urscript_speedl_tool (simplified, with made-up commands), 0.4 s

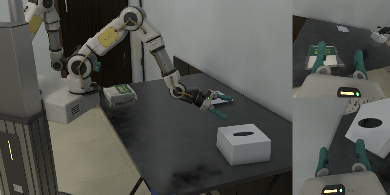R 282 532 1233, 92 34 -19, -36 56 -75, 72. L -258 486 1692, 99 15 4, 4 -1 -100, 72. Camera 673, -1 36 93, 100 4 0

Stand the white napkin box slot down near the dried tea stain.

right: speedl(in_tool([0.025, 0.030, -0.003, 0.08, -0.42, -0.56]), a=5)
right: rq_move(0)
left: speedl(in_tool([0.000, 0.001, -0.001, 0.00, 0.00, 0.00]), a=5)
left: rq_move(0)
